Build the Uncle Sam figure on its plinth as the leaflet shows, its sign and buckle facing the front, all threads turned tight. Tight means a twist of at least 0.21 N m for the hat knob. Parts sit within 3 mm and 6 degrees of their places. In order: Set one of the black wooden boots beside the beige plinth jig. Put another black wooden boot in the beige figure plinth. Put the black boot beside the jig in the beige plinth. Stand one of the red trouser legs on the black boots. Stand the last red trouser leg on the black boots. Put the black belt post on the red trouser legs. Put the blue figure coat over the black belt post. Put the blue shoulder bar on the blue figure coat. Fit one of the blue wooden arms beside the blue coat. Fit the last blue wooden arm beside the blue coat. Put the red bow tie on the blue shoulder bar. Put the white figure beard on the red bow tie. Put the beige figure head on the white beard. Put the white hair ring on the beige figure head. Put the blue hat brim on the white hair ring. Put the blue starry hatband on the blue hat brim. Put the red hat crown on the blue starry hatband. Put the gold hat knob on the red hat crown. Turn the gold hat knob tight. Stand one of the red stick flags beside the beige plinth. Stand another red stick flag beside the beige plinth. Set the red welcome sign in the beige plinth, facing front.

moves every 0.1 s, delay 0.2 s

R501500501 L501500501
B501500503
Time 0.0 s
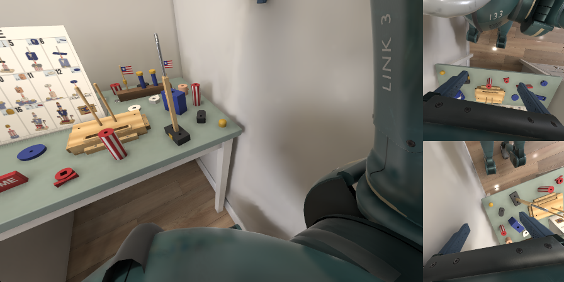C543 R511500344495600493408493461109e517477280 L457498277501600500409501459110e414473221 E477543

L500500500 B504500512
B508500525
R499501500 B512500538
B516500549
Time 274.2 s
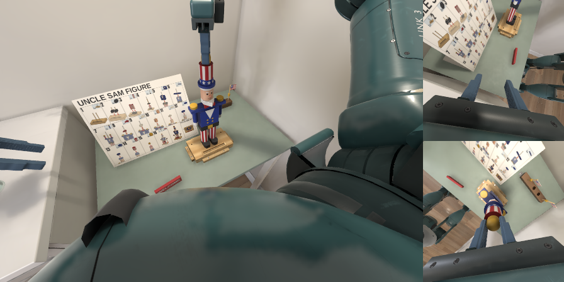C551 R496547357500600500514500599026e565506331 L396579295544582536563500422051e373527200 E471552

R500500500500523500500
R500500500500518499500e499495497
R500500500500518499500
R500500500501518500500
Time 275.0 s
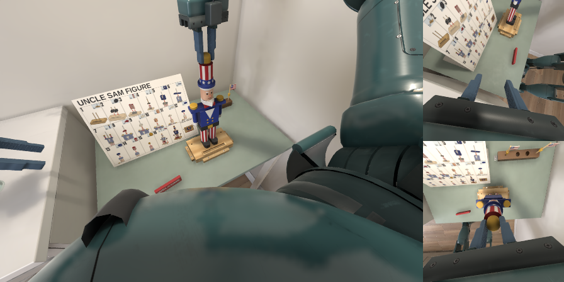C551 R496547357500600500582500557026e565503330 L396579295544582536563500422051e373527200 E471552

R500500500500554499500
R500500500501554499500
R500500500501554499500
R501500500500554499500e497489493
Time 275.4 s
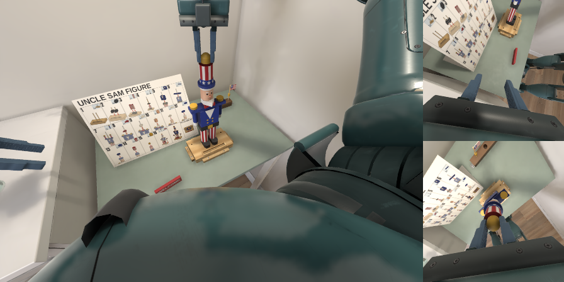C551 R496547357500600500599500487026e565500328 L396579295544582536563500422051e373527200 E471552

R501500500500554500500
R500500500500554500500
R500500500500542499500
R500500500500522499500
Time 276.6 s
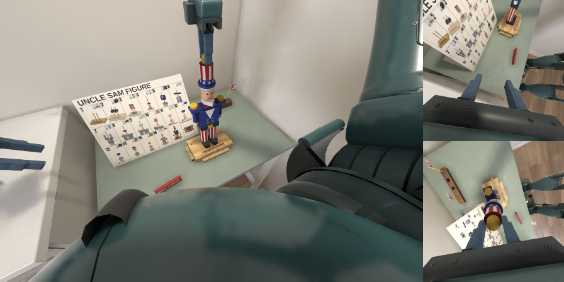C551 R496547357500600500539500408035e564495325 L396579295544582536563500422051e373527200 E471552

R500500500500445500500
R500500500499446500500
R500500500499446500500e501507504
R500500500500446500500
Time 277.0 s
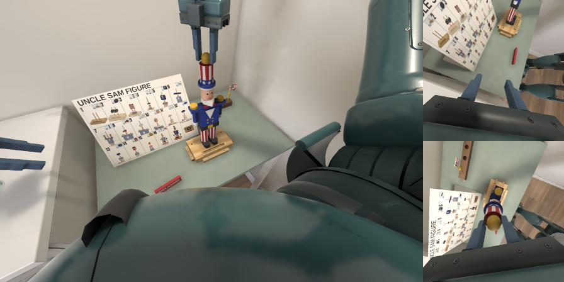C551 R496547357501600500592500460035e564499327 L396579295544582536563500422051e373527200 E471552

R500500500500446500500
R500500500500446500500
R500500501499446500500
R500500500499445500500e500505503
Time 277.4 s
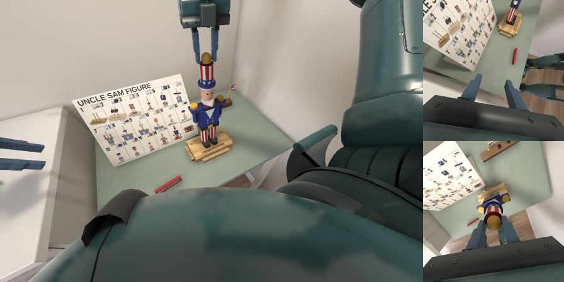C551 R496547357501600500593499536035e565502329 L396579295544582536563500422051e373527200 E471552

R500500500500446500500
R500500499500446500500
R500500500499446500500
R500500501499446500500
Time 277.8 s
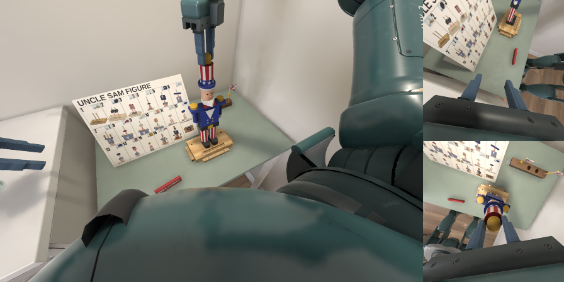C551 R496547357501600500541499591035e565505331 L396579295544582536563500422051e373527200 E471552

R500500500499446500500e500505502
R500500500499445500500
R500500499499445500500
R500501500500446500500
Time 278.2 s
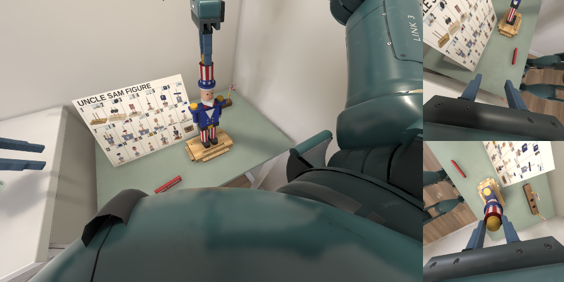C551 R496547357501600500466500594035e565508332 L396579295544582536563500422051e373527200 E471552

R500500500500446501500e500505502
R500500500499446500500
R500500500499446500500
R499500500499446500500e499504502
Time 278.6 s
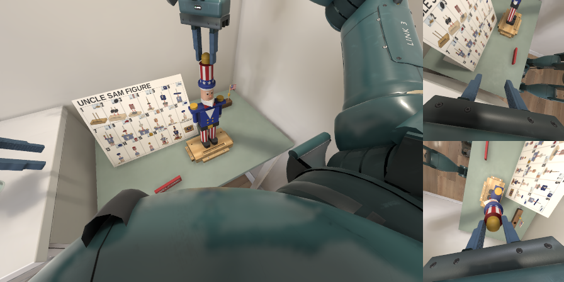C551 R496547357500600500409500542035e565511333 L396579295544582536563500422051e373527200 E471552

R500500500500446500500
R500500500500450500500
R500501500500468500500
R500500500500487500500
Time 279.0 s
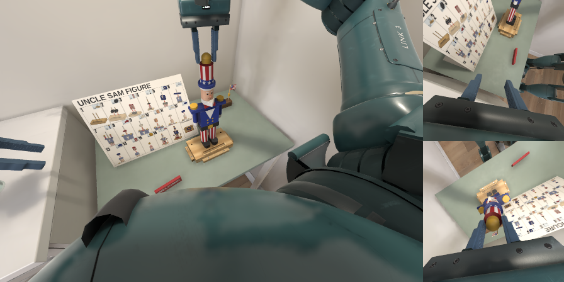C551 R496547357500600500406500467035e564513334 L396579295544582536563500422051e373527200 E471552

hold
hold
R500500500500500500465
hold
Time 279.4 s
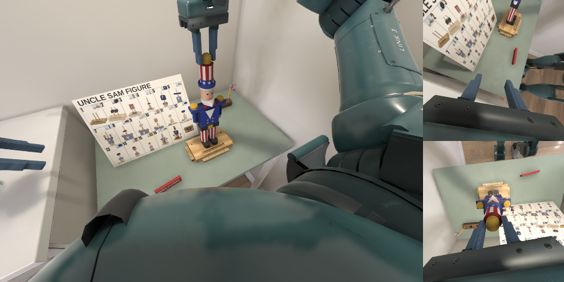C551 R496547357500600500419501441035e564514335 L396579295544582536563500422051e373527200 E471552

hold
hold
R500500500500504500500
R500500500500522500500
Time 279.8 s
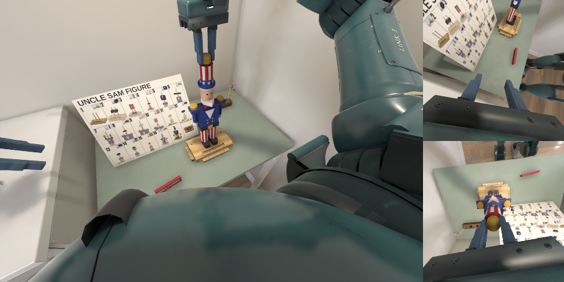C551 R496547357500600500419500441027e564514335 L396579295544582536563500422051e373527200 E471552

R500500500500542500500e500495498
R500500500500552500500
R500500500500554500500
R500500500500554500500e501493497
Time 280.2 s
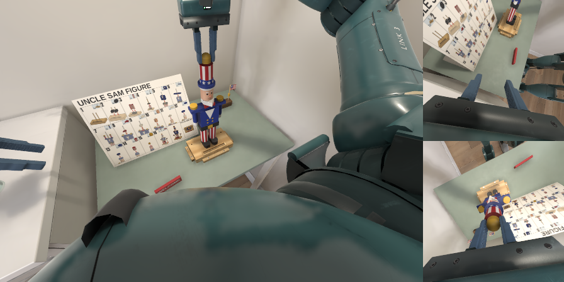C551 R496547357500600500403500477027e564513334 L396579295544582536563500422051e373527200 E471552

R500500500500554500500
R500500500501554499500
R500500500501554499500
R500500500500554500500e500492497
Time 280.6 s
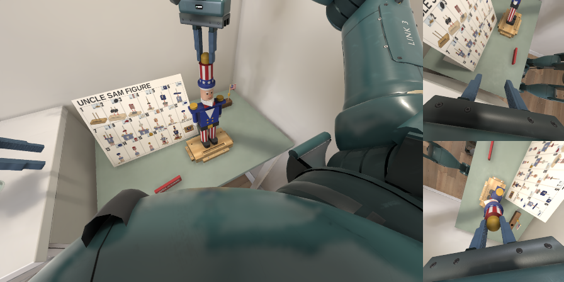C551 R496547357500600500414500551027e565511333 L396579295544582536563500422051e373527200 E471552

R500500500500554500500
R500500500501554500500
R500500500501552500500
R500500500500540500500
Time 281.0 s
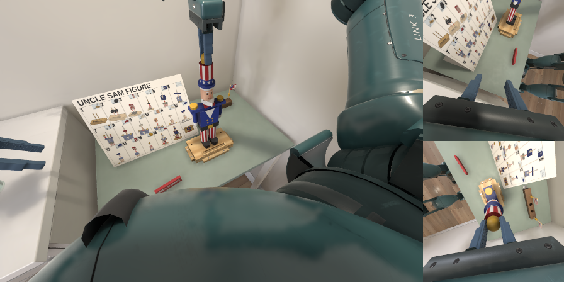C551 R496547357500600500474500597027e565508332 L396579295544582536563500422051e373527200 E471552

R500500500500527500500
R500500500500520499500e499494497
R500500500501518499500
R500500500501517500500
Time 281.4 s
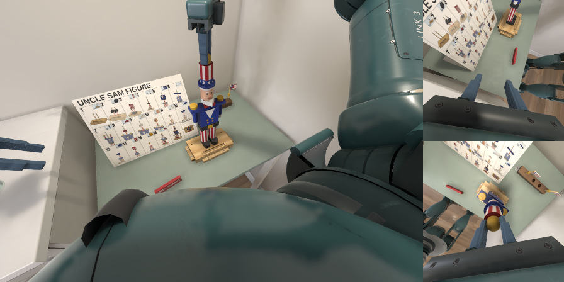C551 R496547357500600500526500596027e565507331 L396579295544582536563500422051e373527200 E471552

R500500500500520500500
R500500500500532500500
R500500500501545500500
R500500500501552500500
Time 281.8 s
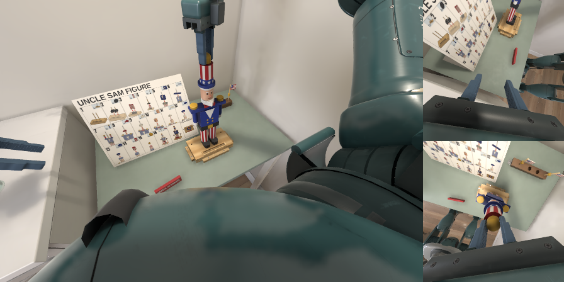C551 R496547357500600500553500585027e565505331 L396579295544582536563500422051e373527200 E471552

R500500500501554500500e499490495
R500500500500554499500
R500500500500554499500
R500500500500554499500
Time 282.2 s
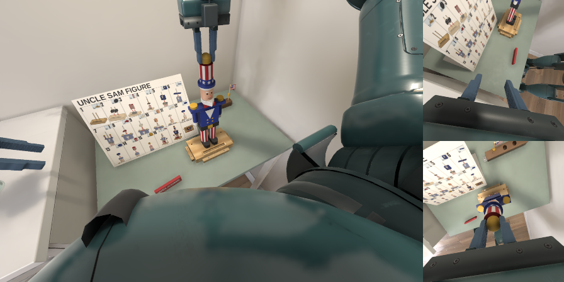C551 R496547357500600500596500527027e565502329 L396579295544582536563500422051e373527200 E471552

R500500500501555499500e498489494
R500500500501554499500
R500500500500554499500
R500500500500554500500
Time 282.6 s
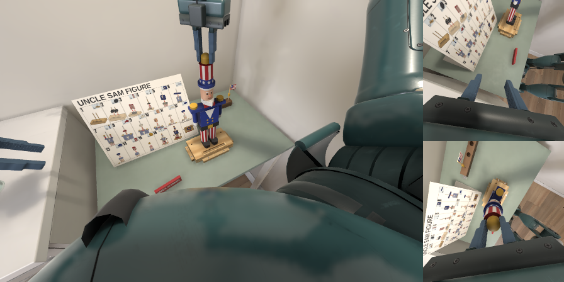C551 R496547357500600500587500451027e564499327 L396579295544582536563500422051e373527200 E471552

R500500500500551500500
R500500500500533500500e497492495
R500500500
hold
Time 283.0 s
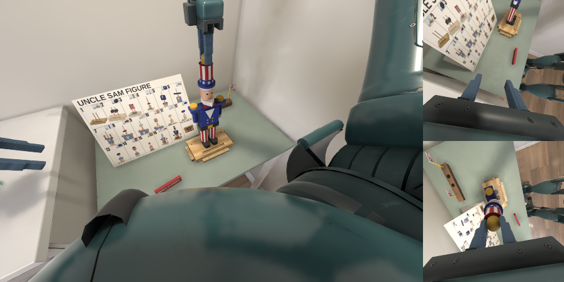C551 R496547357500600500533500406027e564496325 L396579295544582536563500422051e373527200 E471552

hold
R500500500500500499510
R500500500500497499508
R500500500500479499500
R501500500499458500500
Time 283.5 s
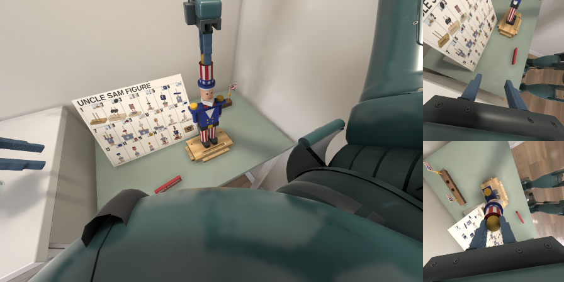C551 R496547357501600500528500404028e563494324 L396579295544582536563500422051e373527200 E471552

R501500500499448500500
R500500500500446500500
R499500500500446500500
R500500500500446500500e502507504
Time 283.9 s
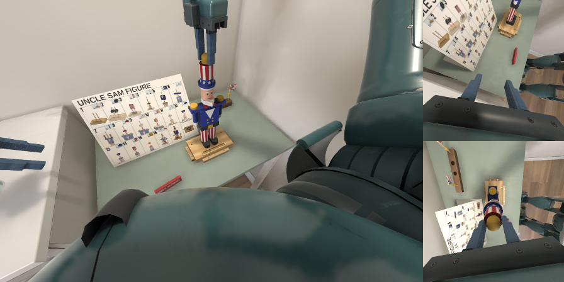C551 R496547357501600500570499429035e564497326 L396579295544582536563500422051e373527200 E471552

R500501501499446500500
R500500500499446500500
R500501500499446500500
R500500500500446501500e502506503
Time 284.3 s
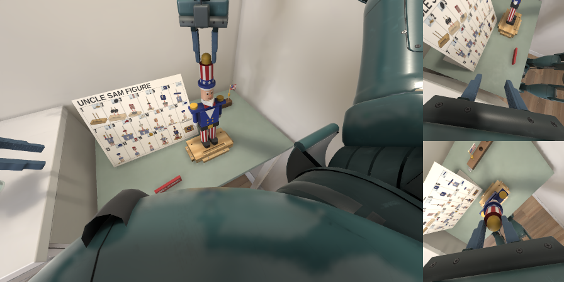C551 R496547357501600501600499498035e564501328 L396579295544582536563500422051e373527200 E471552

R501500500500446500500
R500499500500446500500
R500501500499446500500
R500501500499446500500
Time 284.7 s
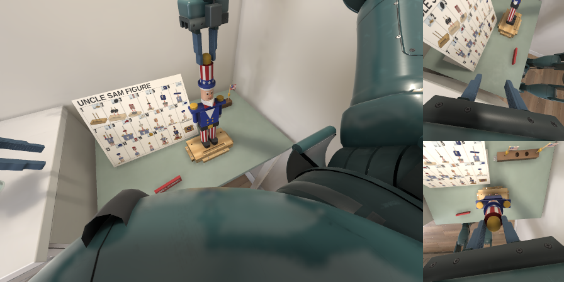C551 R496547357500600501573499569035e565504330 L396579295544582536563500422051e373527200 E471552

R500500500500446500500e500505502
R500500500500446500500
R500500500499446500500
R500500500499446500500
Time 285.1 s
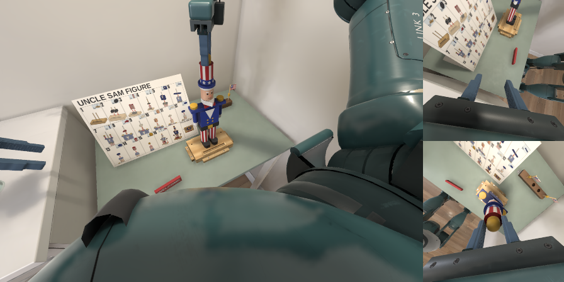C551 R496547357500600500503500600035e565507332 L396579295544582536563500422051e373527200 E471552

R500500500499446500500e500504502
R500500500500446500500
R500500500500446500500
R500500500499446500500
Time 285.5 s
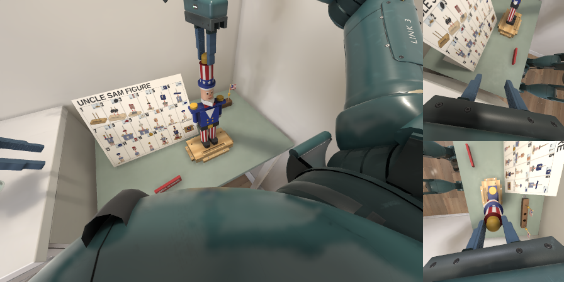C551 R496547357500600500432500574035e565510333 L396579295544582536563500422051e373527200 E471552

R500500500499446500500
R500500500499446500500e500504501
R500500500500446500500
R500500500500449500500
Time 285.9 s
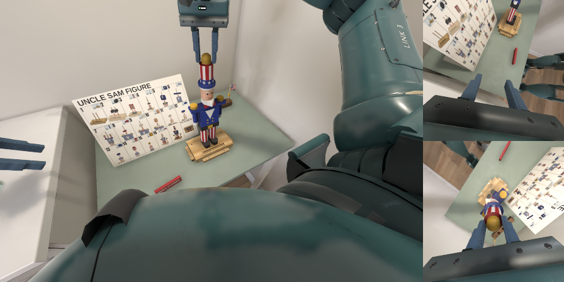C551 R496547357500600499400500505035e564513334 L396579295544582536563500422051e373527200 E471552

R500500500500467500500
hold
hold
hold
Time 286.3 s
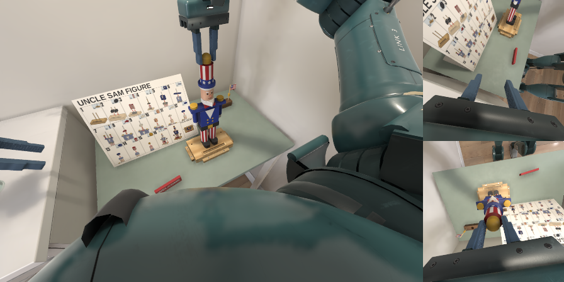C551 R496547357501600500418500442035e564514335 L396579295544582536563500422051e373527200 E471552

R500500500500500500465
hold
hold
hold
hold
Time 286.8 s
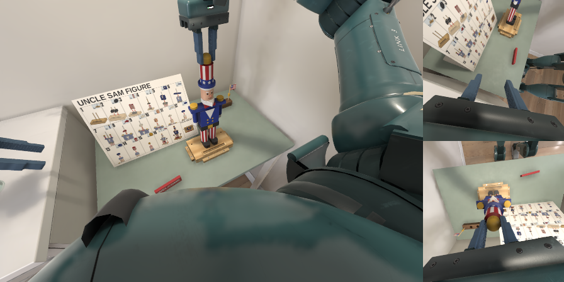C551 R496547357501600500419500441027e564514335 L396579295544582536563500422051e373527200 E471552

hold
R500500500500512500500
R500500500500532500500
R500500500500548500500e502493497
R500500500500554500500
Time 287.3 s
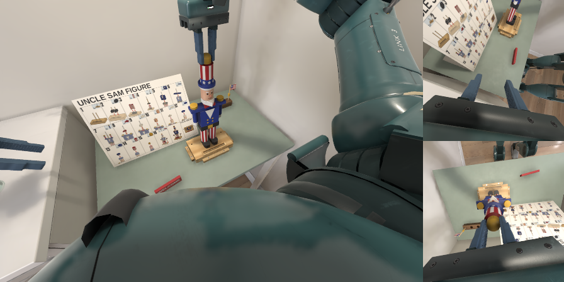C551 R496547357500600500416500446026e564514335 L396579295544582536563500422051e373527200 E471552

R500500500501554500500
R500500500501554500500
R500500500500554500500e501493497
R500500500500554500500
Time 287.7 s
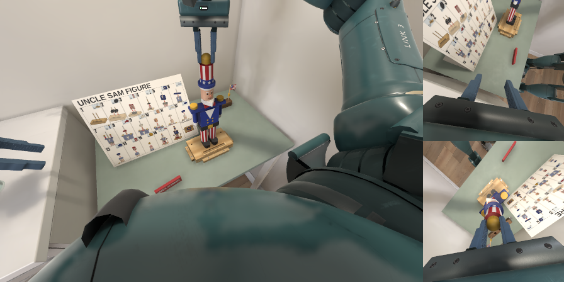C551 R496547357500600500401500515026e565512334 L396579295544582536563500422051e373527200 E471552

R500500500500554500500
R500500500501555500500
R500500500501555499500e500492496
R500500500501554500500
